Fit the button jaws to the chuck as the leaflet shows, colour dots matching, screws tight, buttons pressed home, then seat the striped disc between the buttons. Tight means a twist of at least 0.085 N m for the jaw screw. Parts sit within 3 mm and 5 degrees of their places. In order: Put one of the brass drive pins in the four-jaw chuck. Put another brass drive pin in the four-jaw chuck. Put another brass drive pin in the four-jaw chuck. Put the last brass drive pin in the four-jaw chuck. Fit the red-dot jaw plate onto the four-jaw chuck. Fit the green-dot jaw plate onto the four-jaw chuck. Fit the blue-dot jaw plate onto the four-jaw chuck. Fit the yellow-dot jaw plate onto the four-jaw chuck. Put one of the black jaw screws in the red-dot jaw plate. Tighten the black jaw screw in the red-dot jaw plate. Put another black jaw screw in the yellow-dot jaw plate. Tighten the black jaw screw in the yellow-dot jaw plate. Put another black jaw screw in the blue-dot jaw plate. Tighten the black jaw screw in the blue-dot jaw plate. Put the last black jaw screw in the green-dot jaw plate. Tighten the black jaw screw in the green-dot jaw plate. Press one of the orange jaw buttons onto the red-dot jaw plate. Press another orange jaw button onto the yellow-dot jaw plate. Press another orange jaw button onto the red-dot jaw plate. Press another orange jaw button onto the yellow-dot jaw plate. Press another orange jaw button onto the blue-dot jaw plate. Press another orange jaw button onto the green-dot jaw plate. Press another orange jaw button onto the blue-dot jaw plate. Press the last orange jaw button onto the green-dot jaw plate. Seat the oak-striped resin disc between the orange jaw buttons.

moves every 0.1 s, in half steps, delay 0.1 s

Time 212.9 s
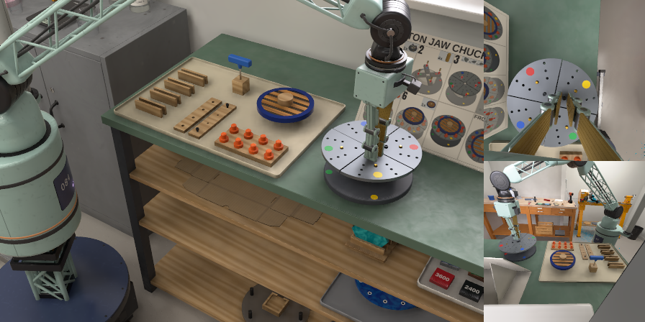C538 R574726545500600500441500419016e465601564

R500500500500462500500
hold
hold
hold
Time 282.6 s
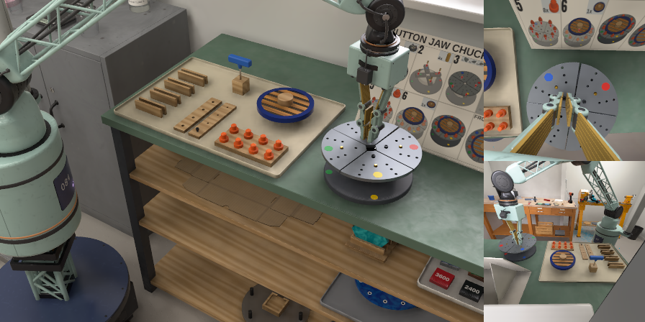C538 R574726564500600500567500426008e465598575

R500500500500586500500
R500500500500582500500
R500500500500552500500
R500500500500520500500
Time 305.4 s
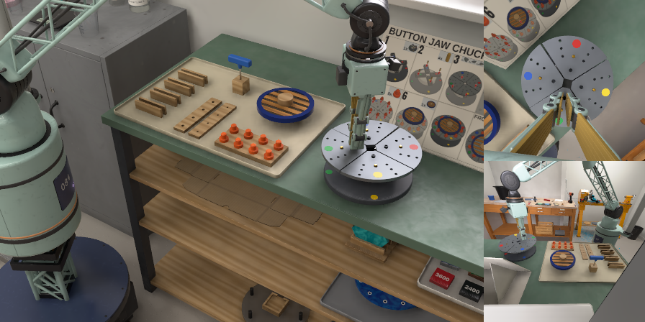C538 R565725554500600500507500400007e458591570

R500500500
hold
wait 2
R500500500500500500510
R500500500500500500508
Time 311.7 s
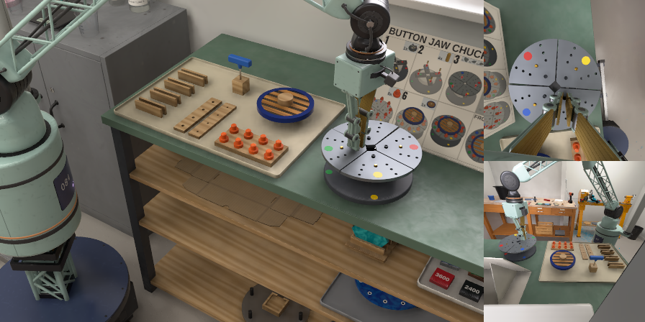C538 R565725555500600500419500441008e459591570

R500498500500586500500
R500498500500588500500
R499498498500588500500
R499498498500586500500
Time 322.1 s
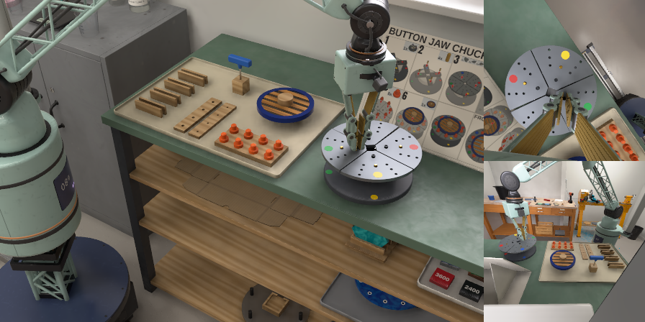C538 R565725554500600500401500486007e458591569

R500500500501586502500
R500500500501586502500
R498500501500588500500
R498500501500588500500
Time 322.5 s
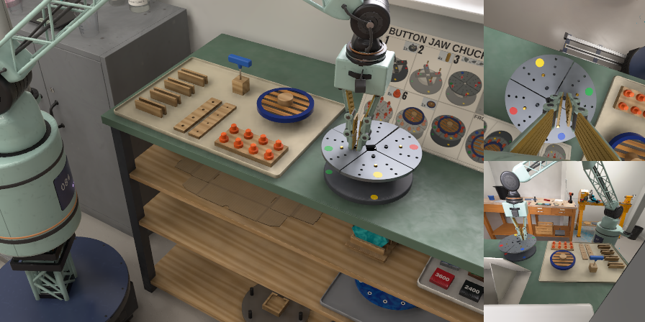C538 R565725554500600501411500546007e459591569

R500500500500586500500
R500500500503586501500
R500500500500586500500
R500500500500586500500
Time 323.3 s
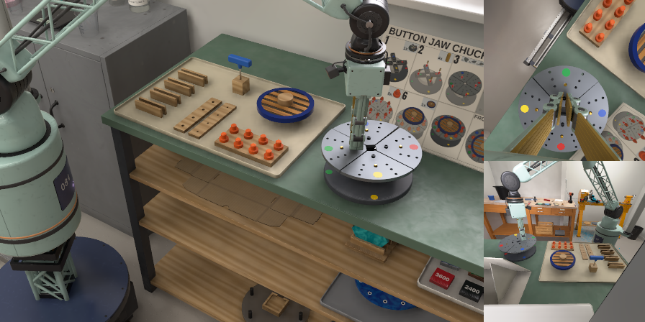C538 R565725554500600500515500599007e458591570

R500500500500584500500
R500500500500584500500
R500500500502582499500
R500500500502582499500
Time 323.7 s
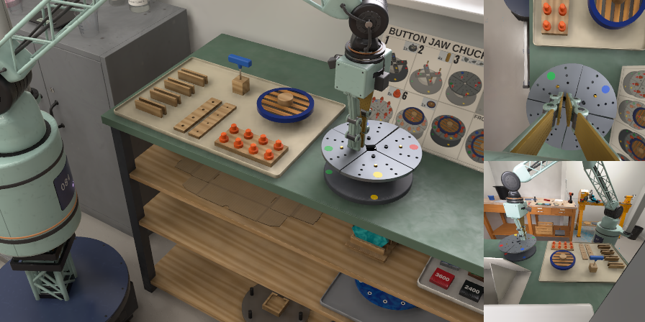C538 R565725554501600500569500572007e458591570

R499500498502584499500
R499500498500584500500
R500500500501584502500
R500500500501584502500
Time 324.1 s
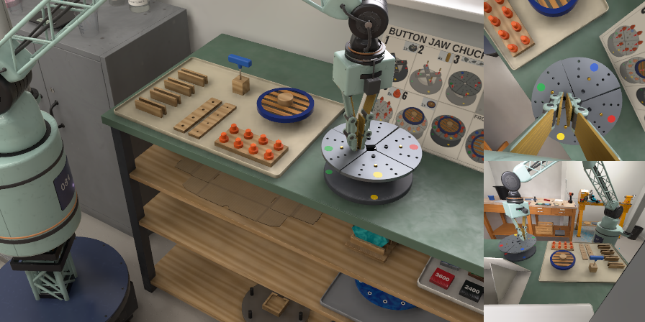C538 R565725554501600500598499521007e458591570

R500500500500584500500
R499500498500584500500
R499500498500586500500
R499500498500586500500
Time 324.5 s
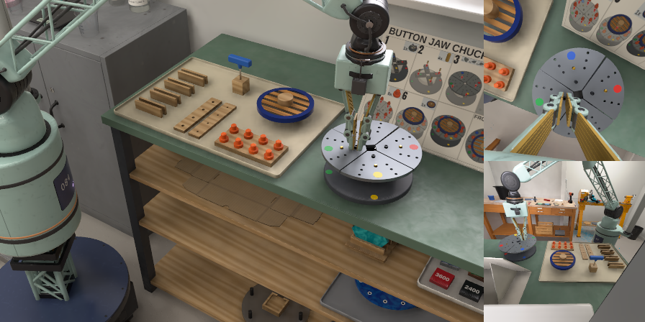C538 R565725554500600500592500462007e458591570

R498500501500586500500
R498500501500588500500
R497500499500588500500
R497500499500586500500
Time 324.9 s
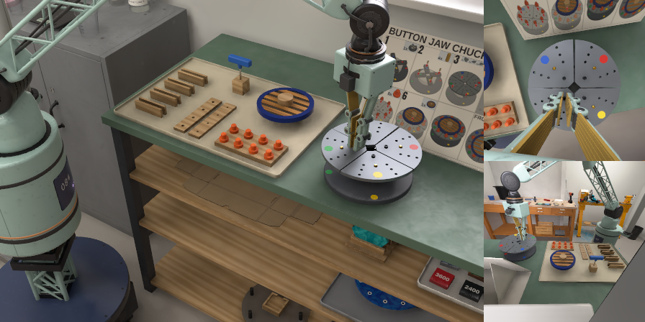C538 R565725554500600500552500415007e458591570

R497500499501570502500
R498500501501538502500
R498500501500512500500
hold
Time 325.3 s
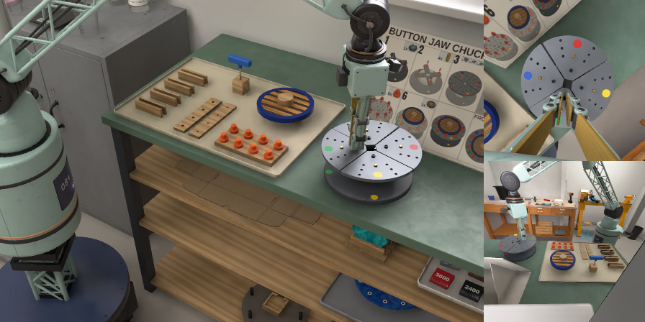C538 R565725554500600500507500400007e459591570

hold
R497500499501498502510
R497500499501498502508
hold
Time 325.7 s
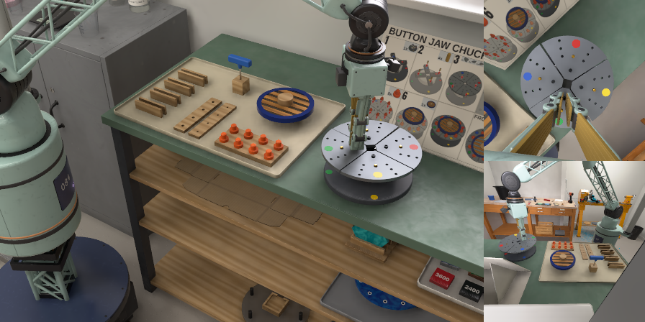C538 R565725554501600500506500400007e458591570

hold
hold
hold
R503500501500484500500
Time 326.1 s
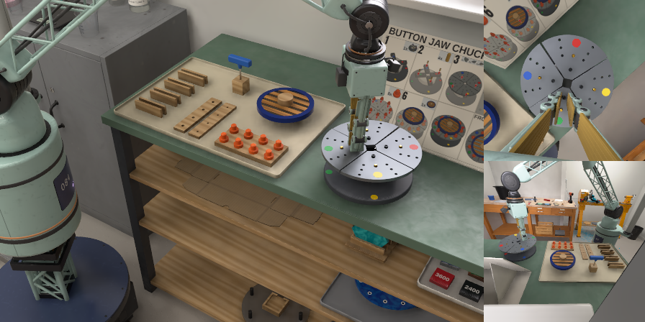C538 R564725554500600500507500400016e458591569

R503500501500452500500
R500500500500424500500
R500500500500414500500
R500500500500412500500
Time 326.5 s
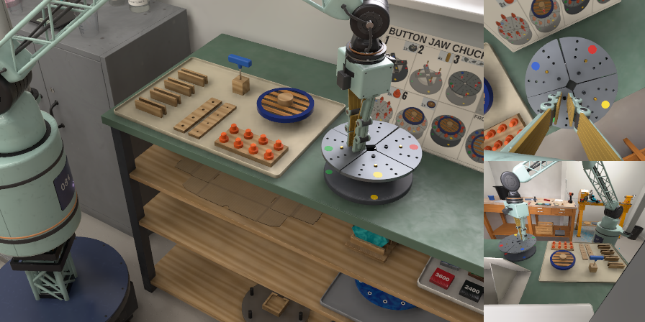C538 R565725554500600500543500410016e459591570

R500500500500412500500
R500500500500414500500
R500500500499414498500
R500500500500414500500
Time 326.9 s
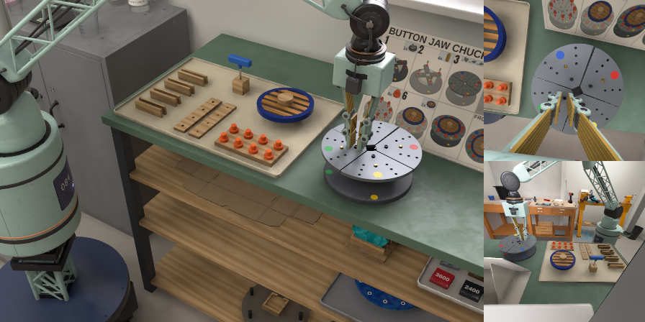C538 R565725554500600500588500452016e459591570

R500498500500416500500
R500500500500416500500
R500500500500416500500
R500500500500416500500
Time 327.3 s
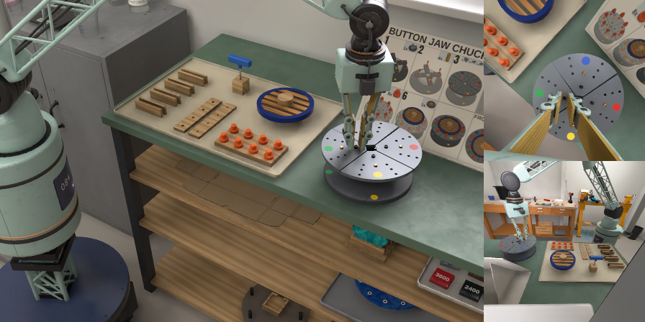C538 R565725554500600500599500511016e458591570

R500500500500418500500
R500500500500418500500
R500500500500416500500
R500502500500416500500
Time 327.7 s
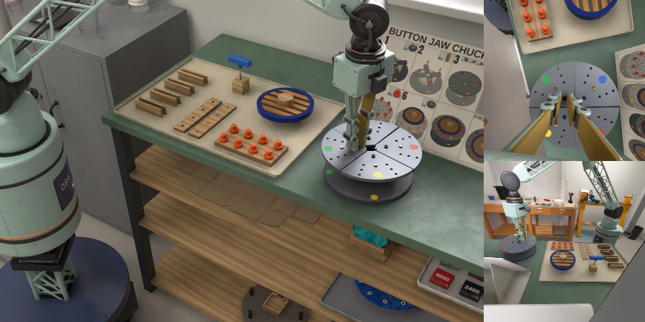C538 R565725554500600500576500565016e458591569

R500500500499418498500
R500500500499418498500
R500498500500416500500
R500500500500416500500
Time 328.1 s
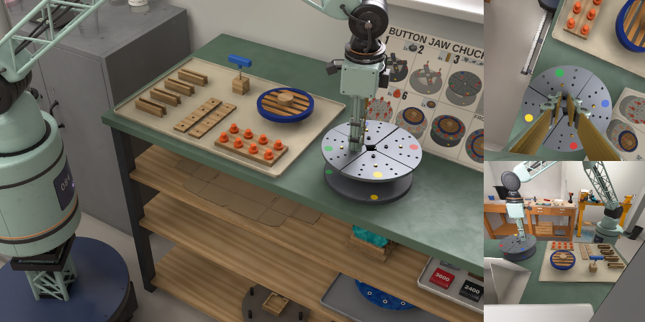C538 R565725554501600501526499597016e458591569

R500500500500416500500
R500500500498414501500
R500500500498414501500
R500500500500414500500
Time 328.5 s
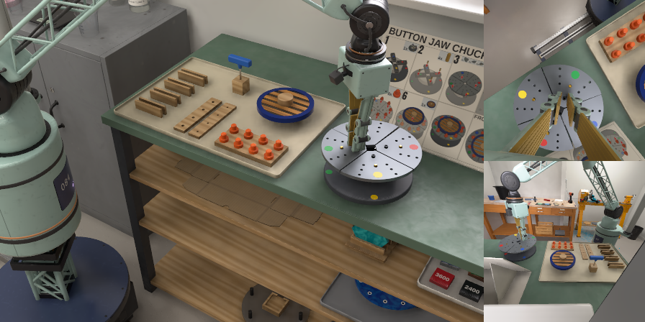C538 R565725554500600500465500594016e458591569

R499500498500414500500
R500500500500414500500
R501500502500412500500
R500500500500412500500
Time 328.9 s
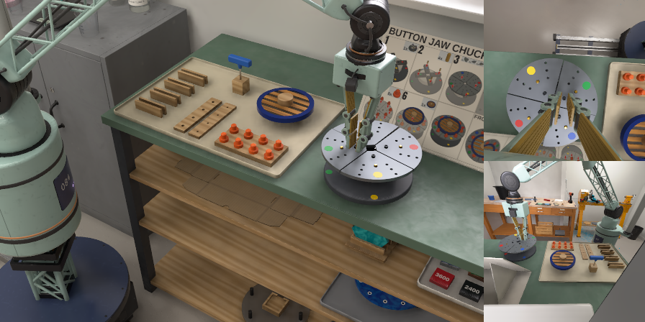C538 R565725554500600500417500556016e459591569

R500500500499414498500
R500500500500414500500
R500498500500412500500
R500502500500412500500
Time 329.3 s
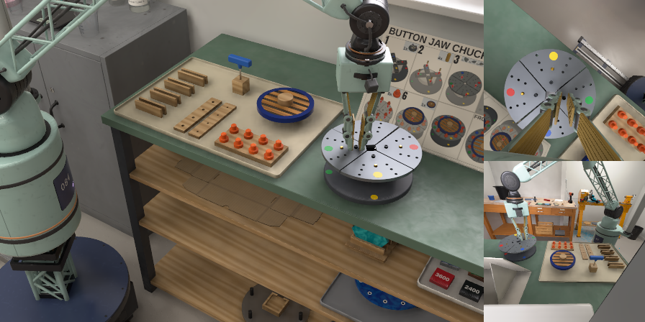C538 R565725554500600500400500496016e458591570

R500500500500414500500
R500500500500414500500
R500500500500414500500
R500500500500412500500
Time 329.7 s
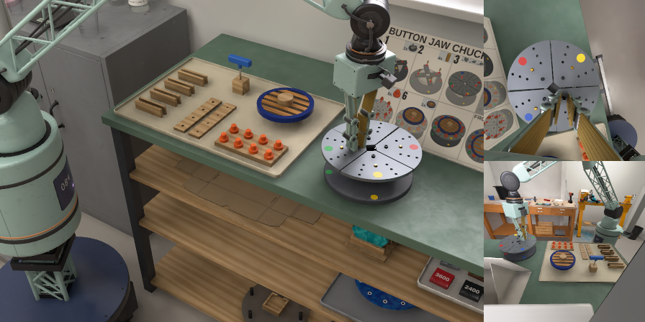C538 R565725554500600500421500439016e459591570

R500498500500412500500
R500500500500428500500
R500500500500462500500
hold
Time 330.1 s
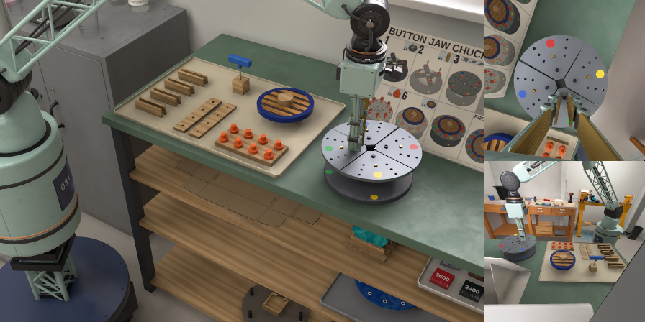C538 R565725554500600500465500406016e459591570

hold
R499500498500502500484
hold
R500500500
hold
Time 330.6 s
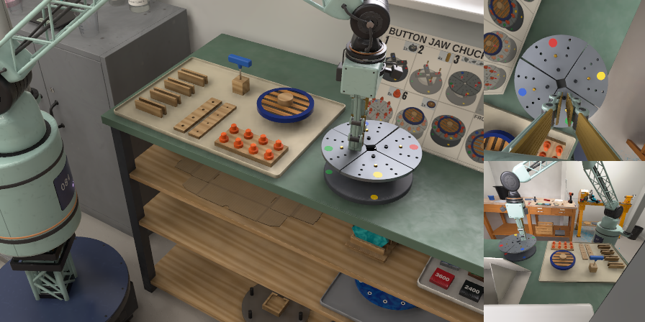C538 R565725554500600500466500406009e459591570

R500500500500504500500
R500500500500532500500
R500500500500564500500
R499500498500582500500
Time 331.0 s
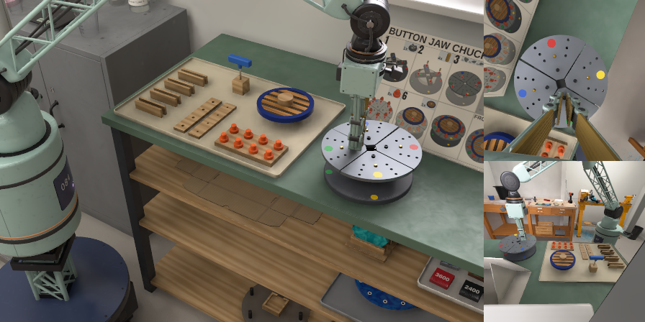C538 R565725554500600500458500409008e459591570

R499500498500586500500
R501500497500588500500
R499500498500588500500
R499500498500588500500
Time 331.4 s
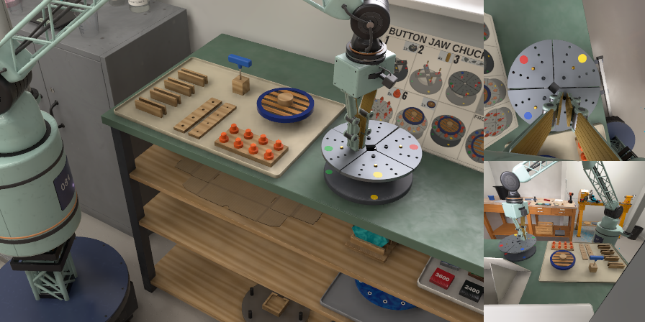C538 R565725555500600500414500449008e459591570

R499500498500586500500
R499500498500586500500
R499500498500586500500
R499500498500588500500
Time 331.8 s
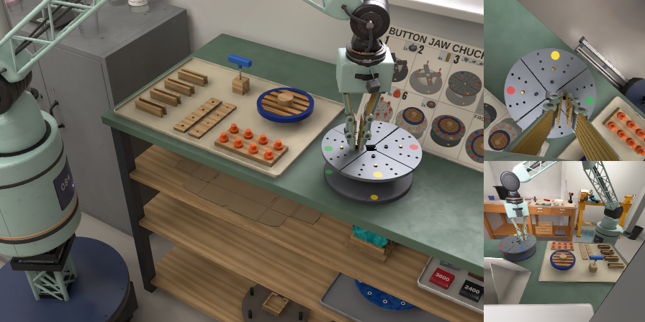C538 R565725555500600501400500509008e459591569

R499500498498586501500
R499500498498586501500
R499500498500586500500
R499500498502588499500
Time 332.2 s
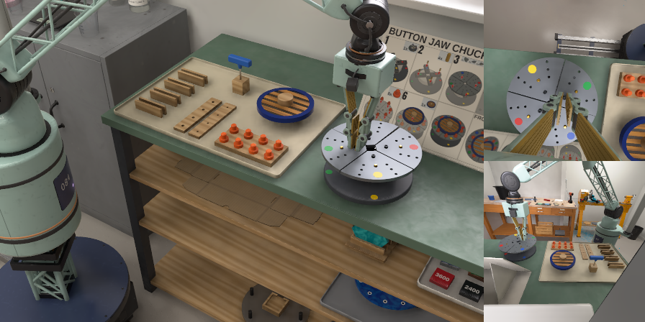C538 R565725555500600500425500566008e459591570

R499500498500588500500
R497500499501588502500
R497500499501586502500
R497500499500586500500
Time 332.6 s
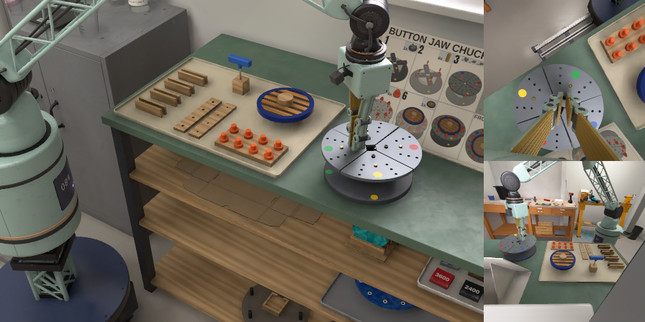C538 R565725554500600500478500598008e458591570

R497500499500586500500
R497500499501586502500
R497500499501584502500
R498500501501584502500
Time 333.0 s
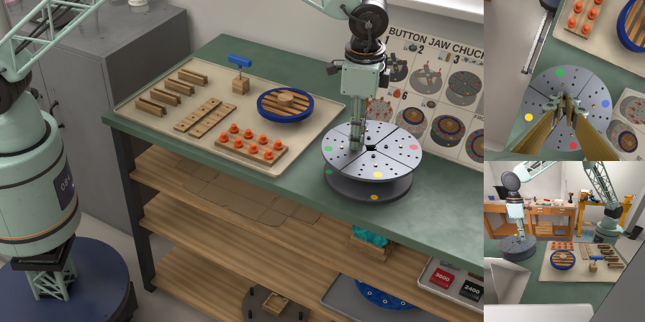C538 R565725554501600500539499592008e458591569

R498500501500584500500
R498500501500584500500
R498500501500584500500
R498500501500582500500
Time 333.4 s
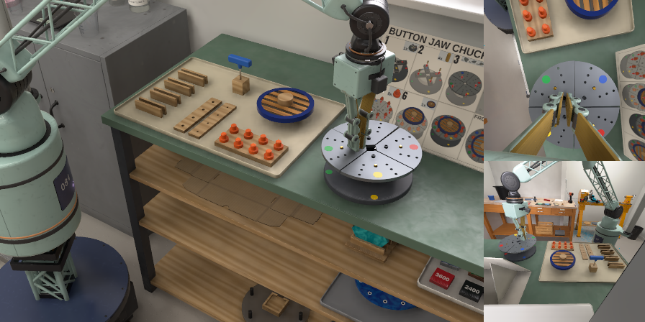C538 R565725554500600500584500554008e458591569

R500500500501582502500
R500500500503582501500
R500500500502584499500
R500500500499584498500
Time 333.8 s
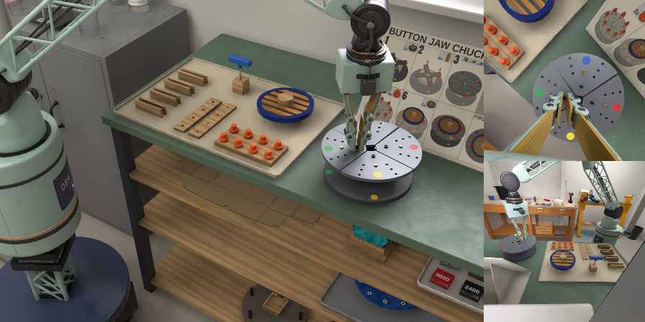C538 R565725554499600500600501497008e459592569

R500500500498584501500
R500500500501584502500
R500500500502586499500
R500500500501586497500
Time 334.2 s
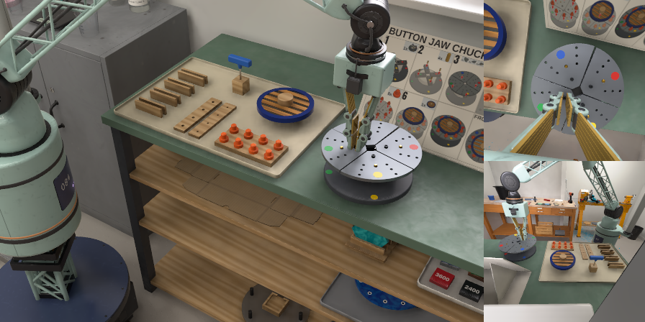C538 R565725554499600500580500440008e459592570

R500500500500586500500
R500500500501586502500
R500500500500582500500
R500500500499556498500
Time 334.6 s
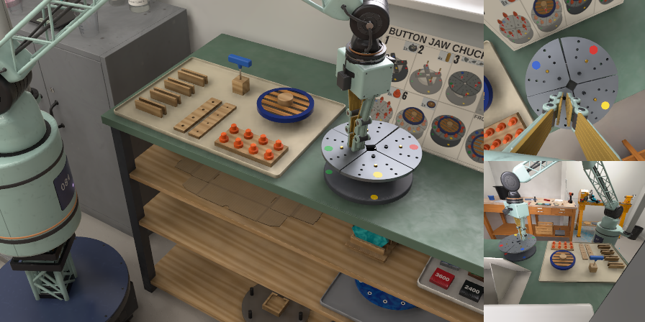C538 R565725554500600500531500405008e459591569

hold
R502500499501504502500
hold
hold
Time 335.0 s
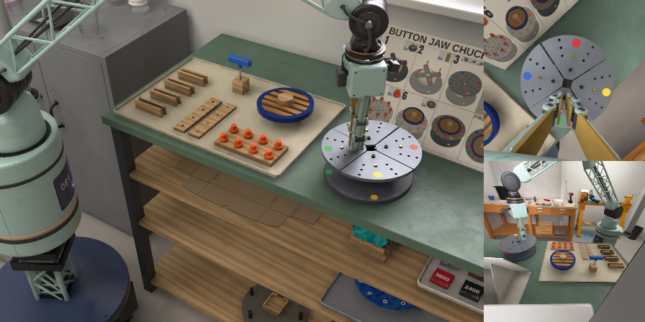C538 R565725554500600500506500400008e459591569

R500500500499500498510
R500500500499500498507
hold
hold
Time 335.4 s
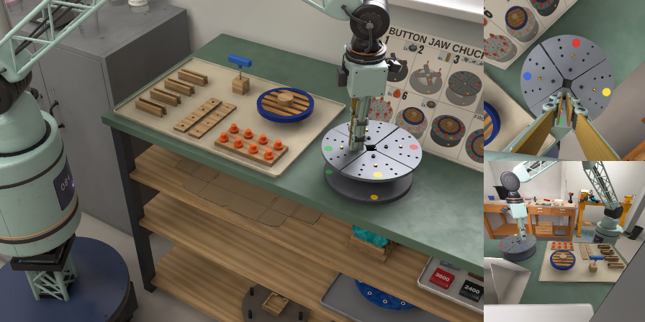C538 R565725554500600500506500400013e459591569

R500500500500496500500
R500500500500468500500
R500500500500436500500
R500500500500416500500
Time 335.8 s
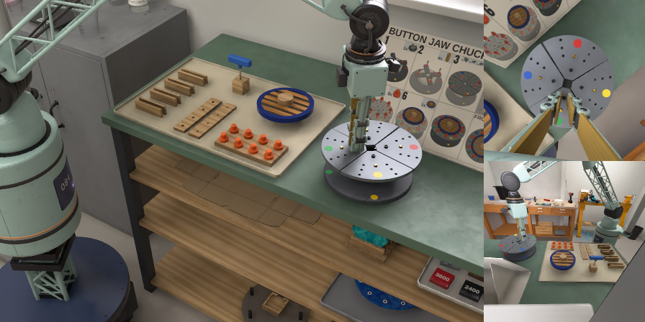C538 R565725554500600500514500401016e458591569

R500500500500414500500
R500500500500414500500
R500500500500414500500
R500500500500414500500
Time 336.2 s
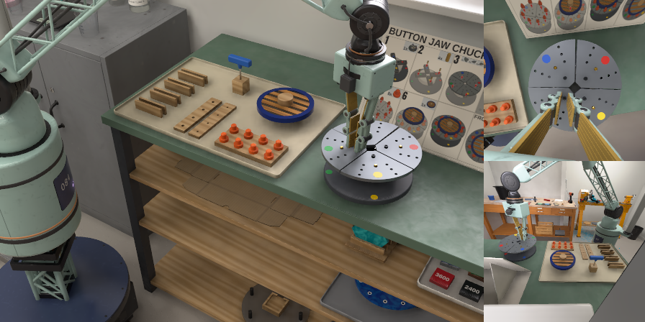C538 R565725554500600500568500426016e459591569

R500500500500414500500
R500500500500414500500
R500500500500414500500
R500500500499414498500
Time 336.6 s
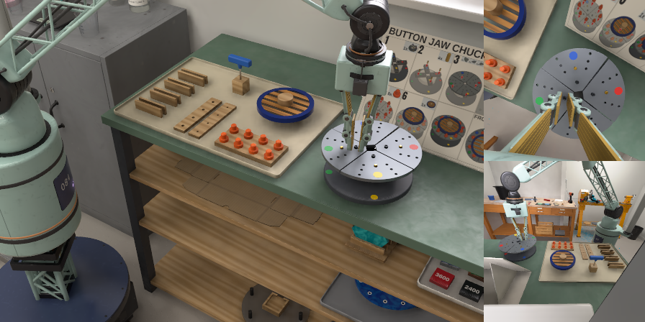C538 R565725554500600500598500480016e459591569

R500500500499414498500
R500500500500414500500
R500500500500414500500
R500500500500414500500
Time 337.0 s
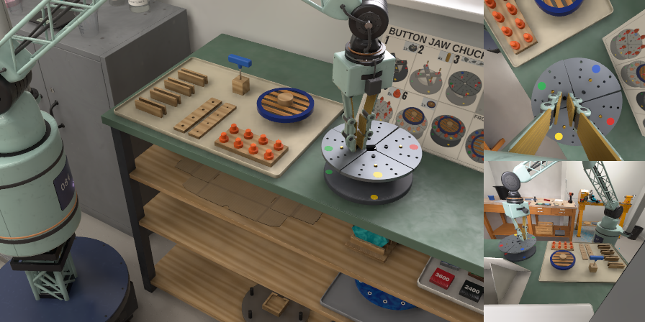C538 R565725554500600500591499541016e458591569

R500498500500416500500
R500500500500414500500
R500502500500414500500
R500500500500414500500
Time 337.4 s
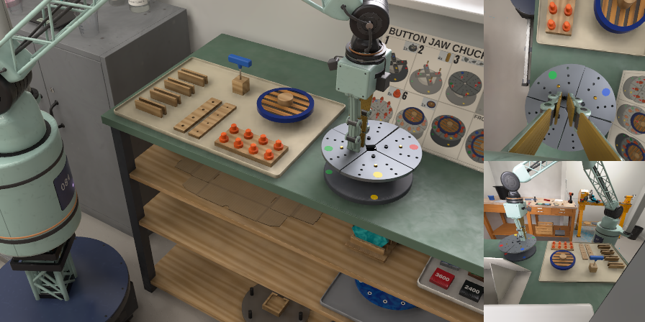C538 R565725554500600501551499586016e458591569

R500500500498416501500
R500500500498414501500
R500500500500414500500
R502500499500414500500
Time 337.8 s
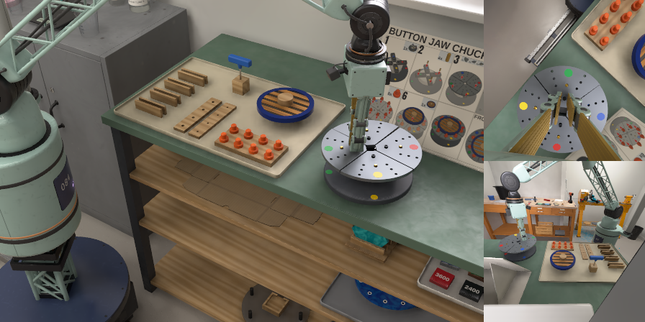C538 R565725554500600500492500600016e459591570

R500500500500414500500
R500500500500414500500
R500500500500414500500
R500500500500414500500
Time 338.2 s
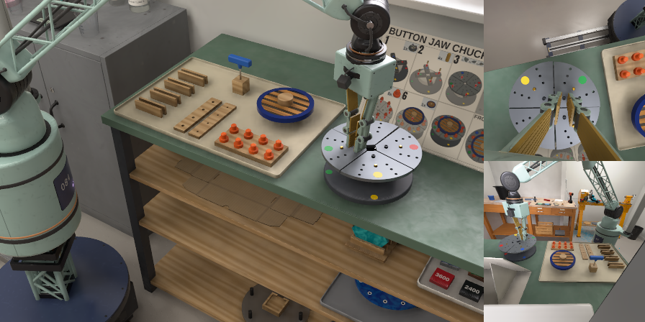C538 R565725554500600500435500576016e459592570

R500500500500414500500
R500500500500414500500
R500500500502414499500
R500500500502414499500
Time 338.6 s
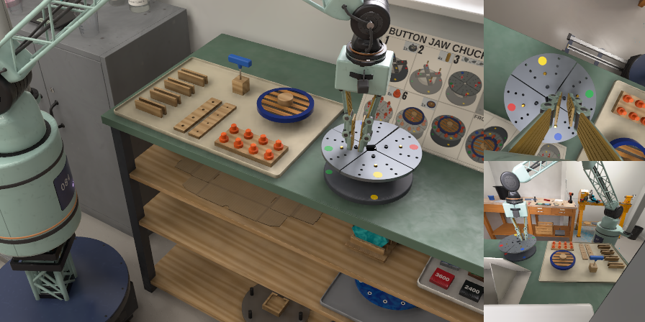C538 R565726554500600500403500524016e459592570

R499500498499416498500
R500500500499414498500
R500498500500414500500
R500500500500414500500
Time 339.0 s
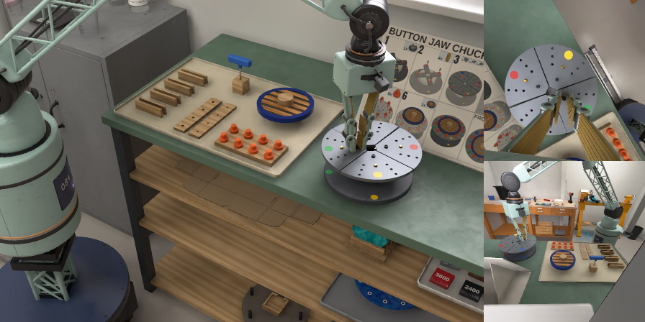C538 R565725554500600500407500464016e458591569

R500502500500414500500
R500500500500434500500
R500500500500466500500
hold
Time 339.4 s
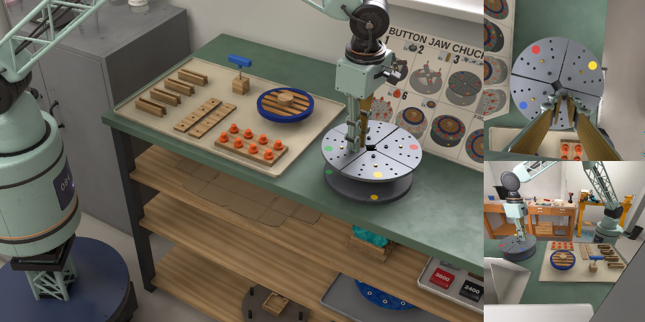C538 R565726554500600500442500419016e459591569

R500500500500500500500
hold
R500500500500500500484
hold
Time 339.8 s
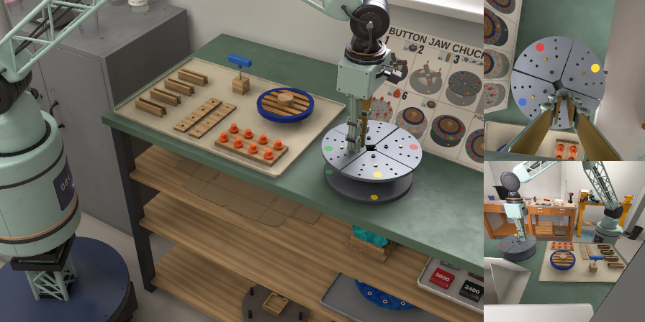C538 R565726554500600500445500416016e459591569

hold
hold
hold
hold
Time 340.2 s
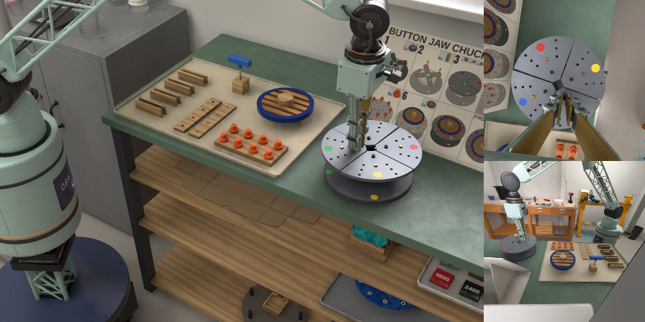C538 R565725554500600500445500416008e459591569

R500500500500518500500
R500500500500552500500
R500500500500578500500
R500500500500586500500
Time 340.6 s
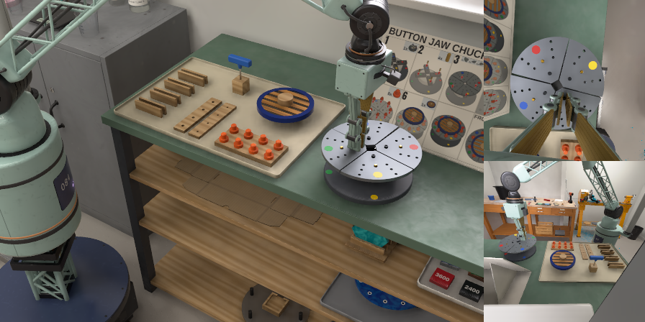C538 R565725554500600500432500426007e459591569

R500500500501586502500
R500500500501586502500
R500500500500586500500
R500500500500586500500
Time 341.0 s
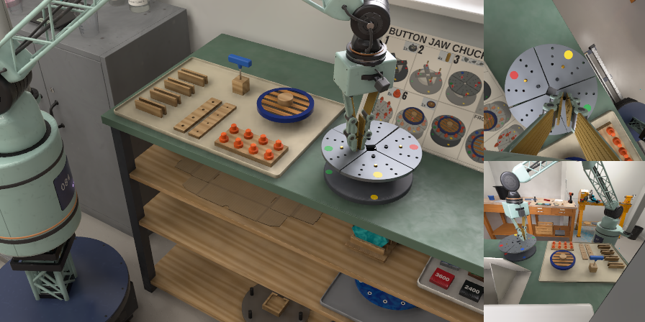C538 R565725554499600501402500479007e459592569

R500500500500586500500
R500500500501586502500
R500500500500586500500
R500500500500584500500
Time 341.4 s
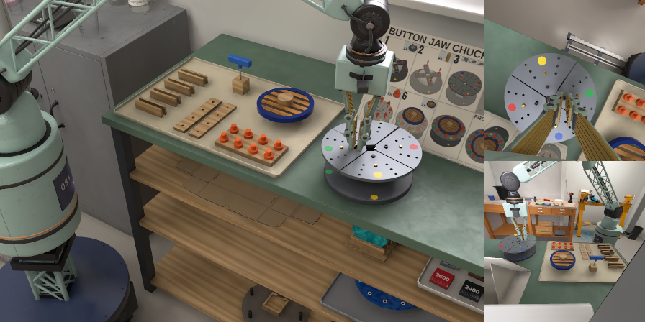C538 R565726554500600500408500540007e459591569

R500500500500586500500
R500500500500586500500
R500500500500586500500
R500500500502586499500
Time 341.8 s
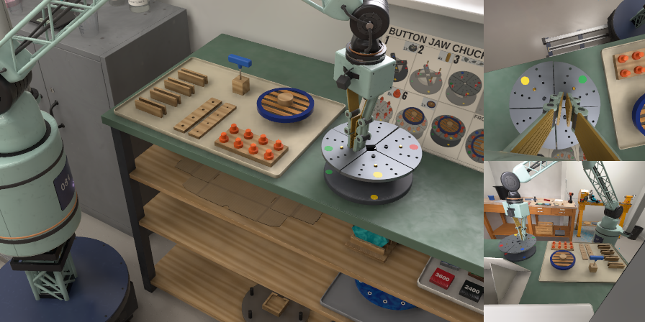C538 R565726554500600500449500586007e459591569

R500500500502586499500
R500500500500586500500
R500500500501586502500
R500500500501586502500
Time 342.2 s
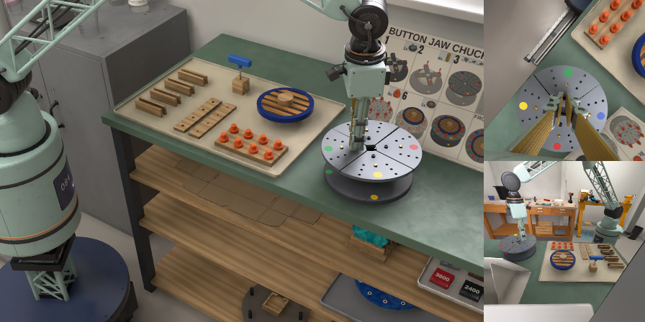C538 R565726554501600500508499600007e458591569

R500500500502586499500
R500500500500586500500
R500500500500584500500
R500500500500584500500
